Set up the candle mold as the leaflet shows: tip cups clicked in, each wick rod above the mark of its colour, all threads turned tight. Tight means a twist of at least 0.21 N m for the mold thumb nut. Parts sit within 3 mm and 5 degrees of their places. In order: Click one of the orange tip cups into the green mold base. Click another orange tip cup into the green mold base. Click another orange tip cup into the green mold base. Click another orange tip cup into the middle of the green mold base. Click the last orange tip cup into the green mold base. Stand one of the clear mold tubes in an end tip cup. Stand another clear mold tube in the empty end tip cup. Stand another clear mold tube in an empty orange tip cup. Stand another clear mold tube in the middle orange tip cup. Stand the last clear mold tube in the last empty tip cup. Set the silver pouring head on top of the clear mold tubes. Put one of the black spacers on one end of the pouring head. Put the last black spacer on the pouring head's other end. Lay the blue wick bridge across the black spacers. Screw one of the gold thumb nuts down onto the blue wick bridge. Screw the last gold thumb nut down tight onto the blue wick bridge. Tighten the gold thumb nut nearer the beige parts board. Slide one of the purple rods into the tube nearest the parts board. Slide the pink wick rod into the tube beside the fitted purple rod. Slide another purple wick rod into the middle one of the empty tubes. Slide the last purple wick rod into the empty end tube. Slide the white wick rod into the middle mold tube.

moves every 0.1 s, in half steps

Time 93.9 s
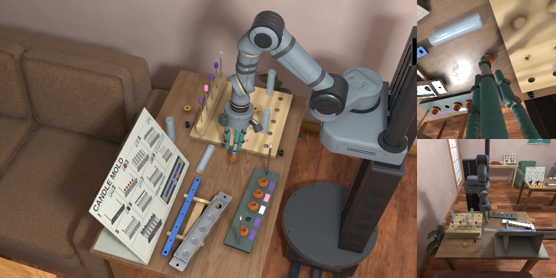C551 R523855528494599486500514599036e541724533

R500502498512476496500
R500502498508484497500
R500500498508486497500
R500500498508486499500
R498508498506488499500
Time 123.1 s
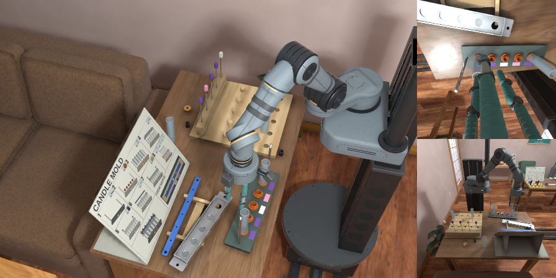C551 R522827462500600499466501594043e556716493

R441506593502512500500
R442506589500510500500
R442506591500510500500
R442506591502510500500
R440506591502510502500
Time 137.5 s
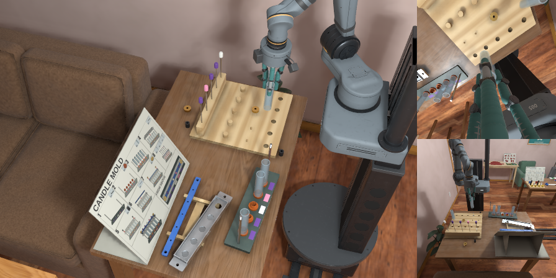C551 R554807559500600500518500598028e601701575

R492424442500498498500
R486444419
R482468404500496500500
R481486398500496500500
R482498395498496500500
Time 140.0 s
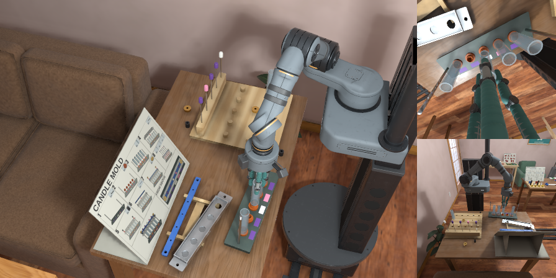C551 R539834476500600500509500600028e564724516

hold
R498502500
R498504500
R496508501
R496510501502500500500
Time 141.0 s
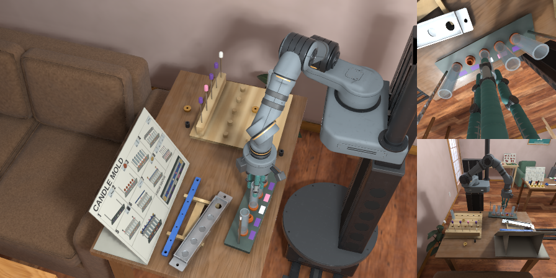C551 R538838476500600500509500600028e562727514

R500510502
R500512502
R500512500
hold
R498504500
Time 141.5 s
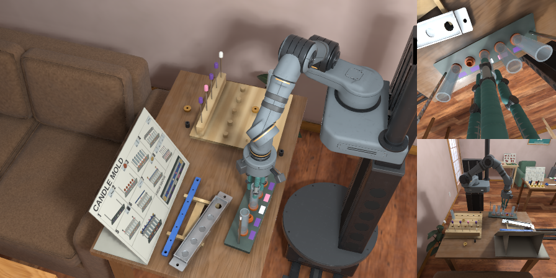C551 R538840476500600501509499600028e562728514

hold
hold
R498502500
R498500500500500500511
hold
hold
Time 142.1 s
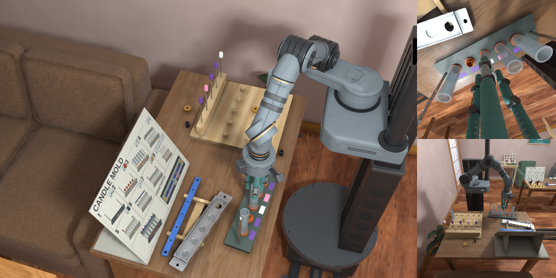C551 R538840476501600500509500600038e561728514

hold
R502494500
R502468500
R501442506500500500504
R497438533
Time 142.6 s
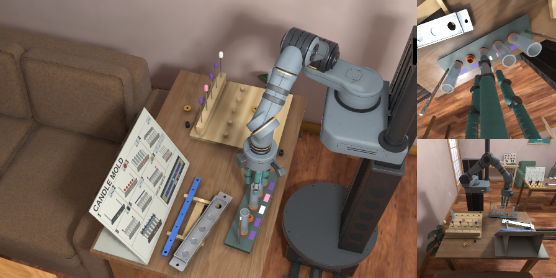C551 R538832477500600500509500600041e563724516

R495452566502498500500
R495474590
R493494603500498500500
R494502607500498500500e514488571
R494502607502498500500
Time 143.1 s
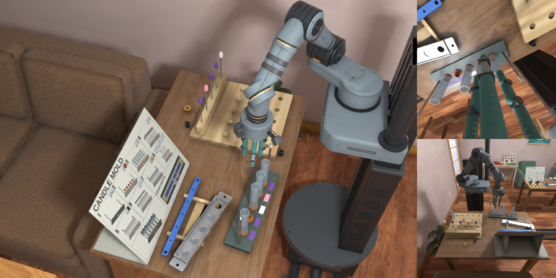C551 R536827503500600500507500600043e567716535

R494502607502498500500
R491502605
R492502607502498500500
R496500608
R500500608502498500500
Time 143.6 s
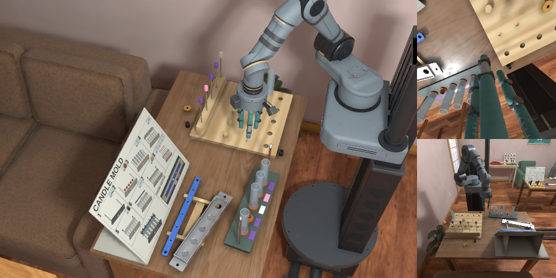C551 R535827533500600500505500600043e571712553

R502502607502496500500
R508502606
R516502605500498500500
R522502604
R526500603502498500500
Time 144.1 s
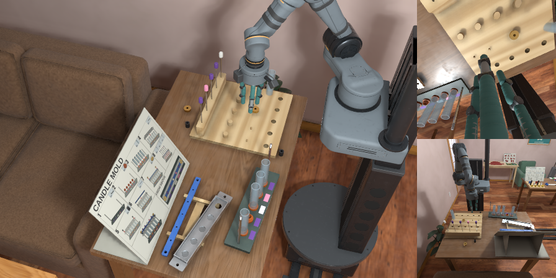C551 R538828559500600499503501600043e576710569

R531500602
R537502601502498500500
R545502598
R549502595502498500500
R549502595
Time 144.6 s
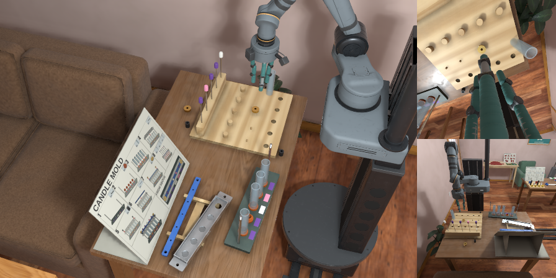C551 R551828589500600499500501600043e586708583

R550502593502498500500
R550500591e542504542
R547502583502498500500e537508538
R533510561
R518518537
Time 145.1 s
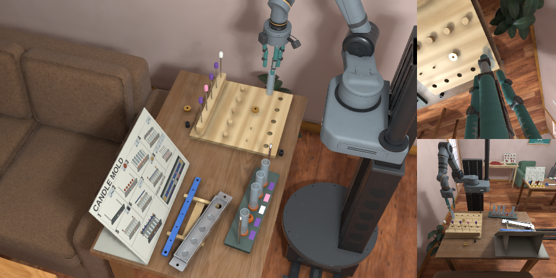C551 R562830610499600499498501600043e595709595

R505514515
R501504504
hold
hold
R501514496
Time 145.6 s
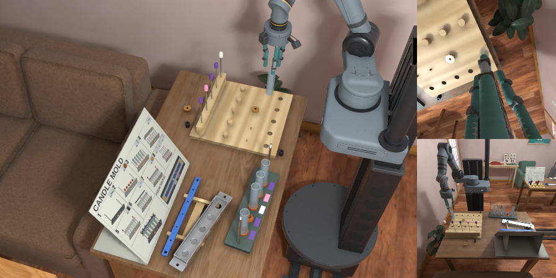C551 R562831611499600500498500600043e595710596

R503530493502500498500
R503536495
R500538498
R500536500
R500530500
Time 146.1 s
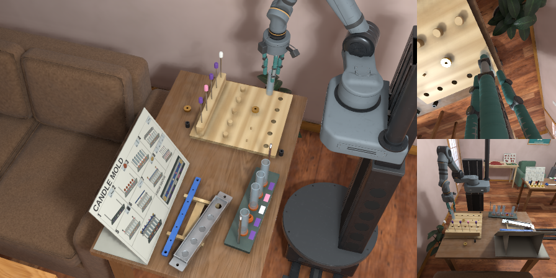C551 R563841610501600500499500600043e588715598

R500516500
hold
hold
R500498500500500500476
hold
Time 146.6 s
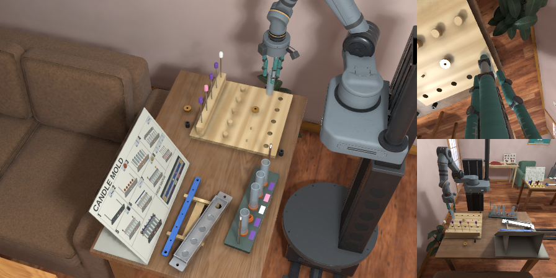C551 R563842610501600500499500600040e587716599

hold
hold
hold
hold
hold
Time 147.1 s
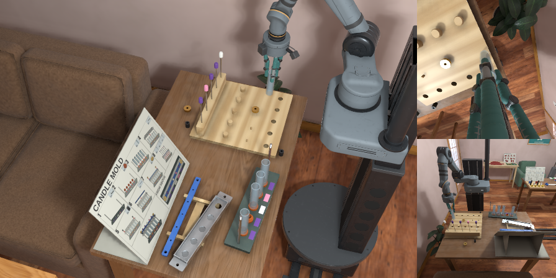C551 R563842610501600500499500600027e587716599

hold
R488486480
R474472456
R462468429500498500500
R453470413
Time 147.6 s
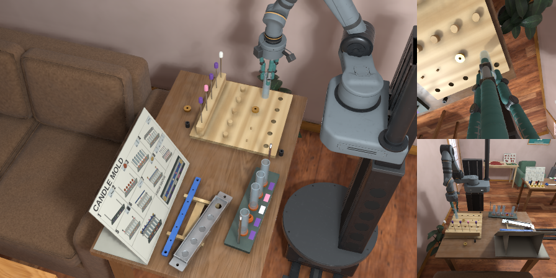C551 R556837599500600501498499600027e586713592

R450470409
R448470409498498500500
R450472407
R454472406
R457470404498498500500e488496455
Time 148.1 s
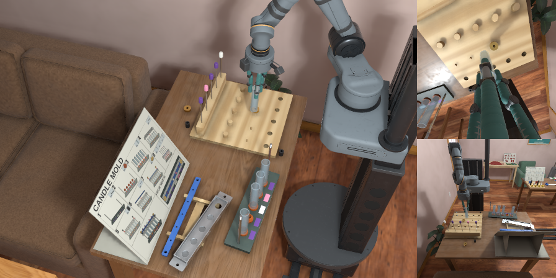C551 R543828573500600501497499600027e581709577

R463470403e493498457
R469470402
R473470401498498500500
R477470398
R483470397498498500500
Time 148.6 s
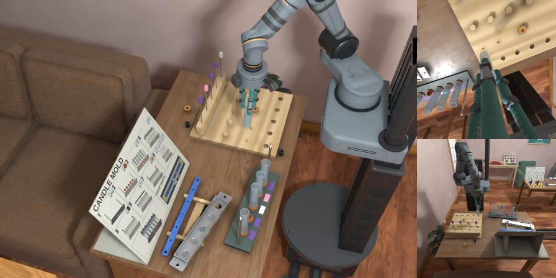C551 R535820546500600501496499600027e577708564

R489470396
R495470397498498500500
R499470397
R501470396498498500500
R501470396
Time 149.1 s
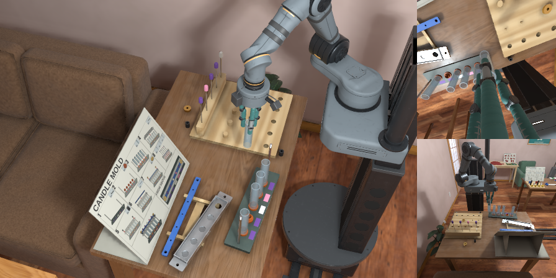C551 R534812520500600500494500600027e574708551

R501470396
R501472396498498500500
R501472396
R501470396
R499472397500498500500
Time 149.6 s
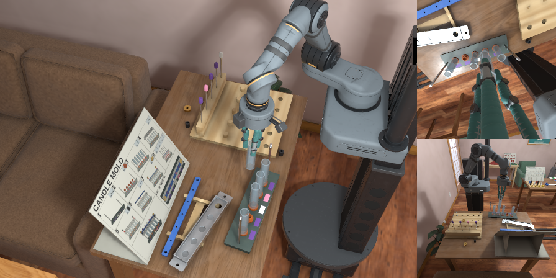C551 R534803488500600500493500600027e569710535

R501484396
R501500398498498500500
R500526415e483534438
R500552437e485542450
R500572462
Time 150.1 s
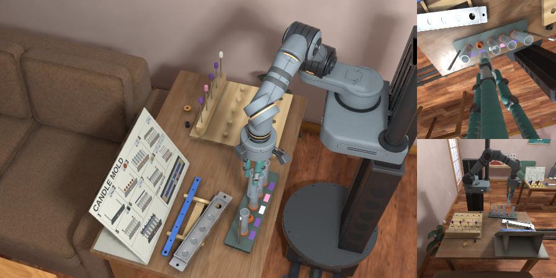C551 R535810465500600501492499600027e564718515

R499582480
R499588492
R498586500
R498572502
R498554502
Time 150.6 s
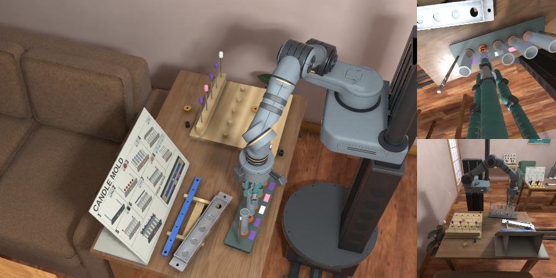C551 R534831463500600500492500600027e560728509

R498530502
hold
R500500502
hold
hold
R498504500
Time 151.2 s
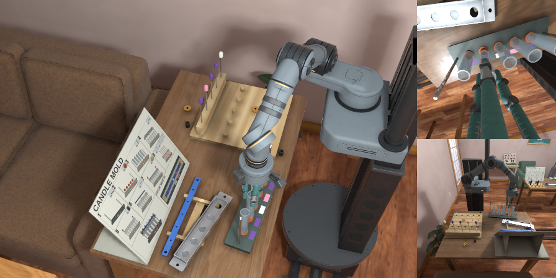C551 R534833464500600499492501600027e560730508

R498510500502500500500
R496512501
R496510501502500500500
R498510500
R500510500
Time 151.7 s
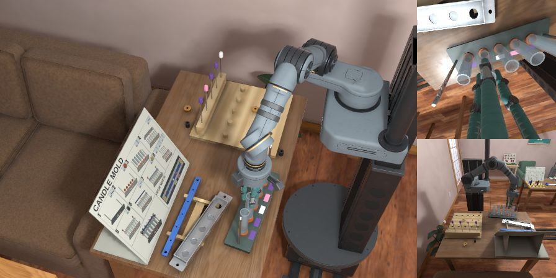C551 R533836464500600501492499600027e559732507

R500510500
R500510500
R500512500
R500512500
R500510500502500500500
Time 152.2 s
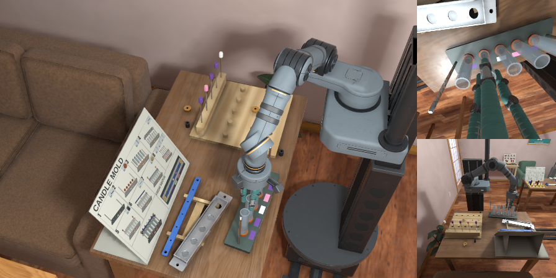C551 R533839464500600501492499600027e558733506

R500508500
hold
R500504502
hold
hold
R500502502
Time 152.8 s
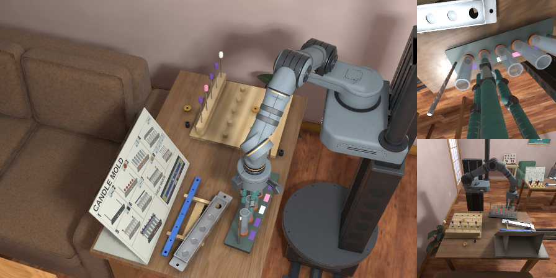C551 R533840464500600501492499600027e558734505

R500500502500500500511
hold
hold
hold
R500496498
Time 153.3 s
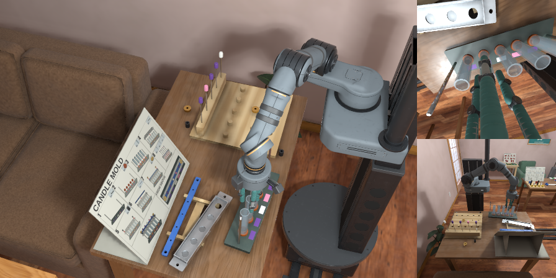C551 R534840464500600501492499600039e558734506

R500472500
R500442500
R498418498
R491410497502500500540
R470420491502502500540
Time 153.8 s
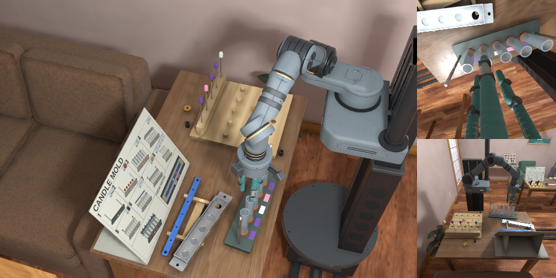C551 R532821463500600501492499600042e560725509

R446440483500504500540
R427482476500506500540
R418524471500508500537
R418550471500508500500
R421562475500506502500
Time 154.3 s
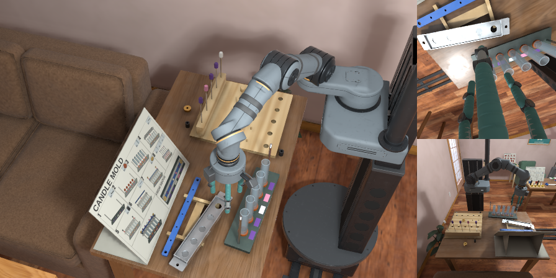C551 R512823456501600501498499600084e549732501

R430568479498508502500
R440572482496508503500
R453576484
R465578488e475566484
R476578492
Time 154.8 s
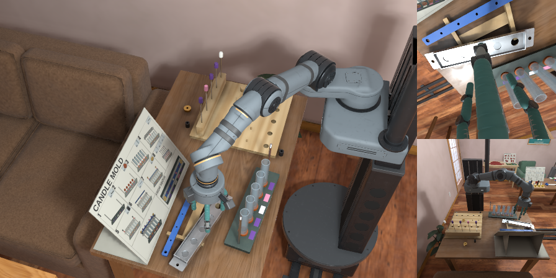C551 R499843452501600500502500600090e538749493

R483578497
R491564497
R495548497
R498526498
R500508500500500502500
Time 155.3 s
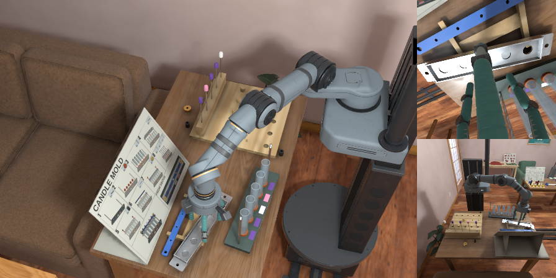C551 R497856452500600500502500600090e535760491

hold
hold
R500520500
R500540498498500500500
R498544498
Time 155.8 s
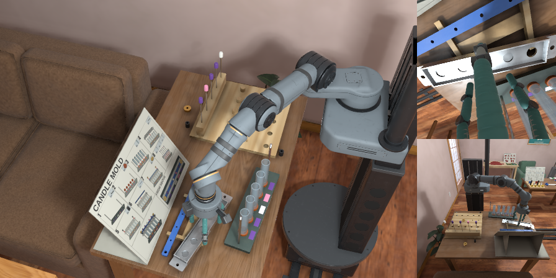C551 R497861452500600500502500600090e535762490

R498538500
R500522500
hold
R500500500
R500500500500500500473
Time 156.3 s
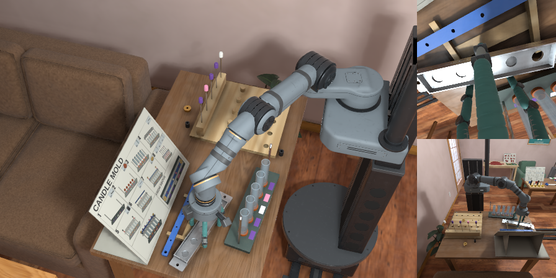C551 R497865452499600499502501600090e535766490

hold
hold
hold
hold
hold
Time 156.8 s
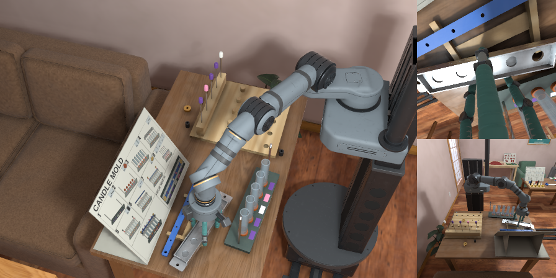C551 R497865452499600500502500600074e535766490

hold
hold
R500466500
R500430500
R498400500
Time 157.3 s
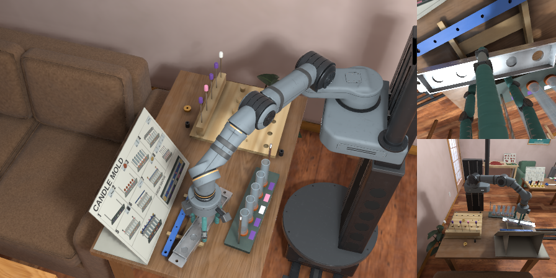C551 R497856452500600499502501600074e535761491

R502390502
R500386500
R502388500
R506392501
R511398504500498500500
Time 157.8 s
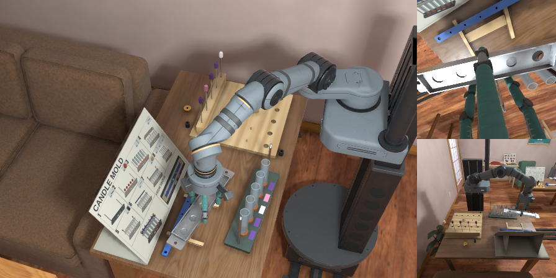C551 R498826452500600499502501600074e539742494

R513426508500486500500e512464510
R513460508502472500500
R513480508502466500500
R513486506500464500500
R513488506500464500500
